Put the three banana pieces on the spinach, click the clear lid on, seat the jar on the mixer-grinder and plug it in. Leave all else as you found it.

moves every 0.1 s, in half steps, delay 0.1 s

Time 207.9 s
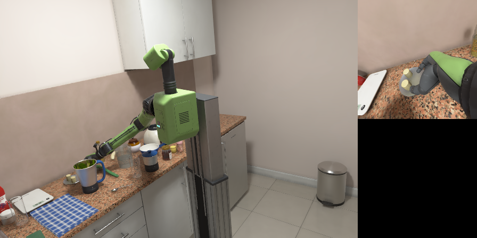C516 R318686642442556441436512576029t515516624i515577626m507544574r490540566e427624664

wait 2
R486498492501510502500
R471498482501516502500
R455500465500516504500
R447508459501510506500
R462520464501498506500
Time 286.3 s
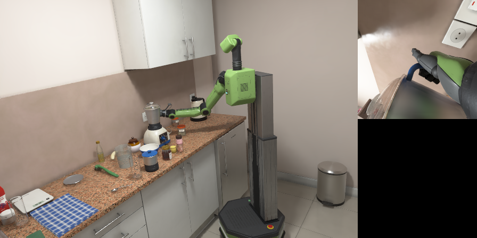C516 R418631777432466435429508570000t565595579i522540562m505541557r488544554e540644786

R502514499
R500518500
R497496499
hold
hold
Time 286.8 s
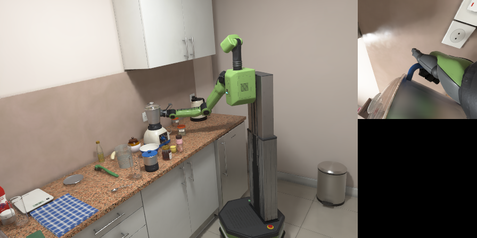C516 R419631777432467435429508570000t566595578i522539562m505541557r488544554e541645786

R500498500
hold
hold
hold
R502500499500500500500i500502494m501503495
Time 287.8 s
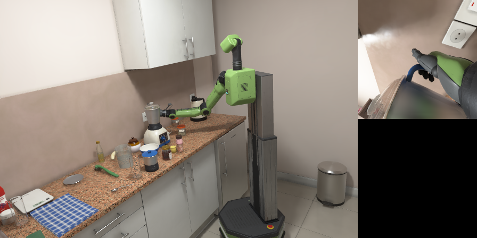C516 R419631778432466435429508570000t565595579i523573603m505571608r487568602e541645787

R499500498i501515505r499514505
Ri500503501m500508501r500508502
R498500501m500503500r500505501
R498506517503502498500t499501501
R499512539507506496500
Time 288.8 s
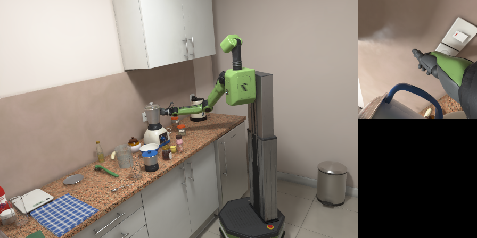C516 R428643798425489435434503575000t564596579i523580605m505584611r487578606e550641800

R587570536516488484500t501499500
R597562535518482483500
R601550537520478482500
R608536541522472483500
R609528542522464483500
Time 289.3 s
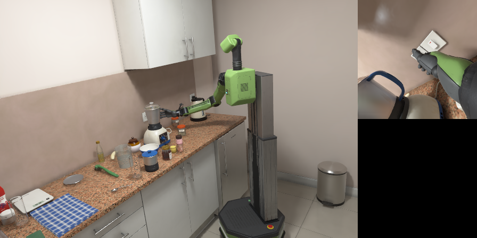C516 R453658808438512422422502562000t565595579i523580605m505584611r487578606e569632818

R609522542524460482500
R609520542524458482500
R608524541525458484500
R604530538523462487500
R595536531518470492500
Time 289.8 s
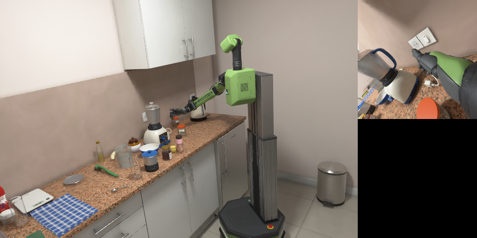C516 R478665817467534412407504536000t565595579i523580605m505584611r487578606e576612831

R583540525513480495500
R560542517510492497500
R535542510505502497500
R516530505502506499500
hold
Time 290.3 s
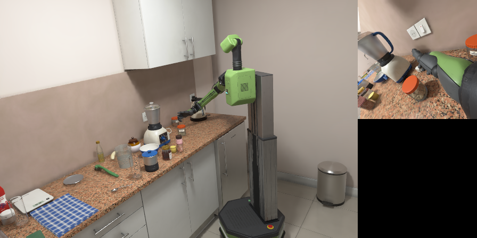C516 R492675821473541413405504531000t565595579i523580605m505584611r487578606e580613831

hold
hold
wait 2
Rt505495504i500502505m500501501
Rt512470520i499508514m500505505r500503504
Rt499439537i499518518m499512510r500511511
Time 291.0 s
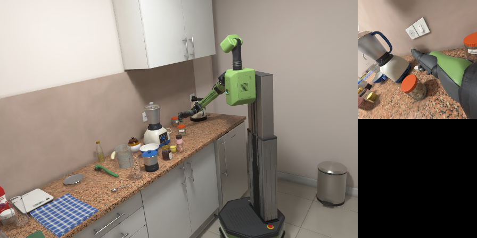C516 R492675821473541413405504531000t574577593i522588616m505588615r487581609e580613831

Rt465416539i498517513m499517512r501517513
Rt443425523i499513504m499515508r501520510
Rt456452506i499506500r501516505
Rt479478497m500503501
Rt490492497i500501500
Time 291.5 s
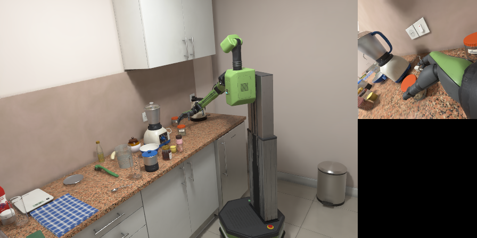C516 R492675821473541413405504531096t521490624i521606624m504606625r488606622e580613831

Rr500501500
R501500497
R495506487503502501500
R488514475504504500500
R480520461507506501500
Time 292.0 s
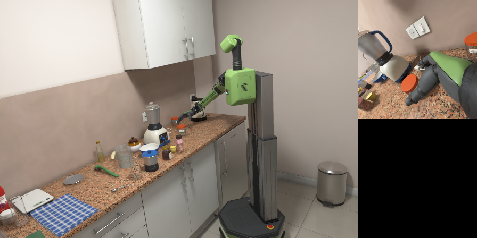C516 R491677819472543414405504532096t515488623i521606624m504606625r488607622e580614831

R476522449510508501500
R476526449509512504500
R481530458506514503500
R488528470503514501500
R492522477502512499500
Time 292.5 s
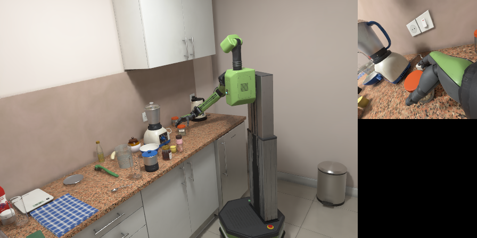C516 R486683808463547420409500542096t515488623i521606624m504606625r488607622e584620828

R495512487
R497506495500504500500
hold
hold
hold
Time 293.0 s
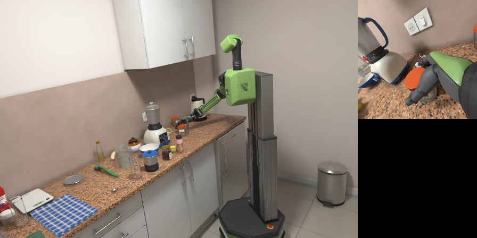C516 R485685807460547421411500545096t515488623i521606624m504606625r488607622e584623826

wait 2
Rt500512502i500495501m500495500r500495500
hold
Ri500495501m500495500r500496500
Rt500506500i500500499m500495500r500496500
Rt500505500m500495500r500496500
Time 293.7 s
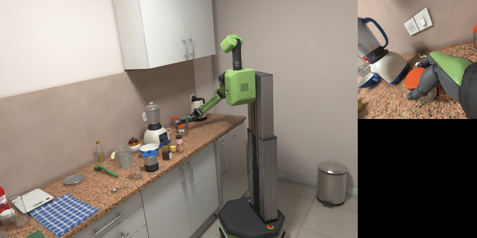C516 R485685807460547421411500545082t515500624i521595627m504599625r488601622e584622826

Rt500505500i500504498m500495500r500496500
Rt500506500m500495500r500496500
Rt500505500m500495500r500496500
Rt500499500i501509498m500495500r499496500
Rm500495500r499496500
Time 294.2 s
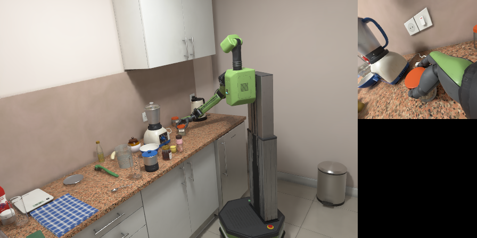C516 R485685807460547421411500545075t515505624i521599626m504591625r487593622e584622826

Rt500499500m500495500r500496500
Ri500503499m500495500r500495500
Rt500506500i500499500m500499500r501500500
Rt501518500i499492502m500497500r500502500
Rt502529497i499487502m500493499
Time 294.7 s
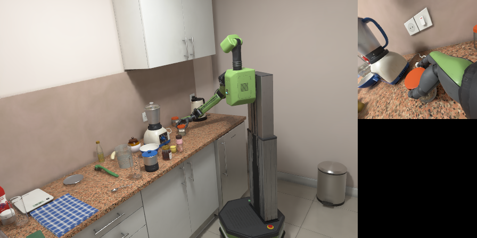C516 R485685807460547421411500545070t515508625i521597627m504589626r488591622e584622826

Rt501527497i500489502m500489499
Rt501527496i500490501m500487498r500499500
Rm500487498
hold
Rr500499500
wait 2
R500496500500498500500
R501482502500492500500
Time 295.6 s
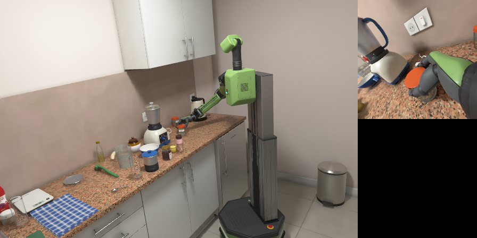C516 R485685807460547421411500545068t515508625i520594628m504588625r488590622e584622826

R501470511500488500500
R506470531500486500500
R513478552500490500500
R518488570
R522494577500500500500
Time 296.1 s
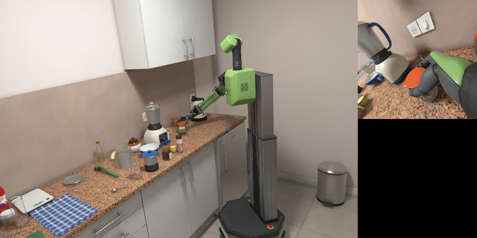C516 R487679814467547418407500537068t514508625i521594628m504588625r488590622e581616830

R524498580500504500500
R524498580500508500500
R523500579500512500500
R523500579500514500500
R523502574500516500500
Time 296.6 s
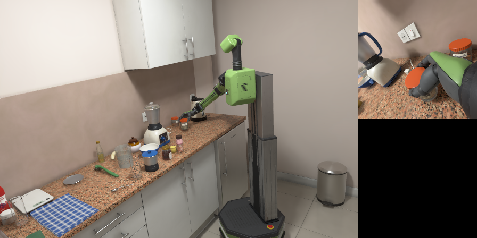C516 R492679835462547420410500543068t514508625i521594628m504588625r488590622e580616830

R521504566500516500500
R515516547500518500500
R509528529500518500500
R505528513500514500500
R503522505502508499500
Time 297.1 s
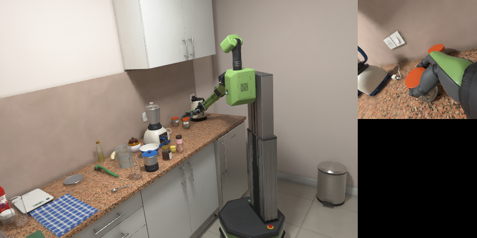C516 R496683848451547426417500555068t514508625i521594628m504588625r488590622e579621827

R500512500502504499500
R499504498500502500500
hold
hold
hold
hold
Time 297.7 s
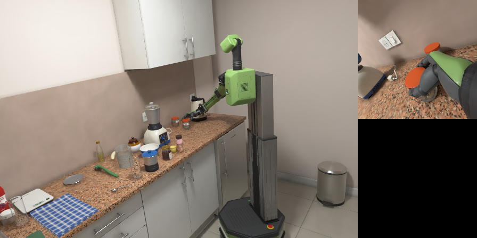C516 R496685848449547428418500558068t515508625i521594628m504588625r488590622e580622827

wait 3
Rt501516499i500496501m500494500
Rt500501500i500499500m500499500
Rt500499500i500502500m500501500r500502500
Rt500498500m500502500r500503500
Rt500498500m500504500r500505500
Rt500491500i500504499m500510500r500508500
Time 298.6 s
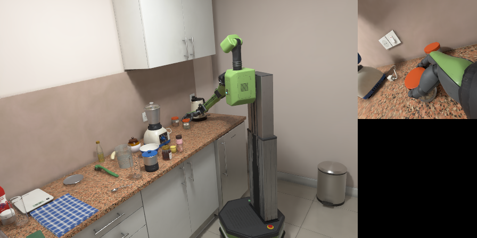C516 R496685848449547428418500558073t515504625i521594628m504591626r488593622e580622827

R500500500t501480497i500509498m500515500r500513500
Rt501485498i500511497r500511500
Rt500493499
hold
hold
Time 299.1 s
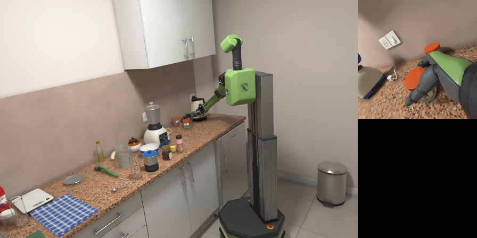C516 R496685848449547428418500558096t515487623i521605624m504606626r487607622e580622827

hold
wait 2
R500488500500496500500
R497462499501488502500
R491438491506476503500
R482422476514464508500
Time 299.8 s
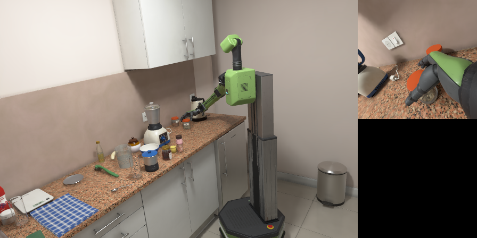C516 R495679848455548425414498551096t515488623i521605624m504606626r487607622e578618829

R472428454524456514500
R463450434532458521500
R458478425540462526500
R454496422546470529500
R451506429551476529500
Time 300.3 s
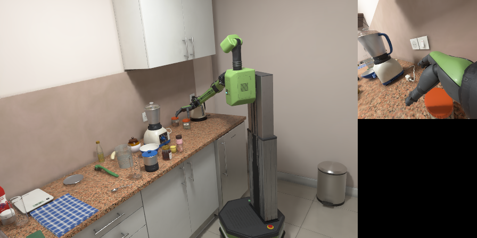C516 R487669833470564429405472515096t515488623i521605624m504606626r487607622e575609832

R451512433554482527500
R453516441555488524500
R456518446558490522500
R462518453559494520500
R468518459562496516500i501501500
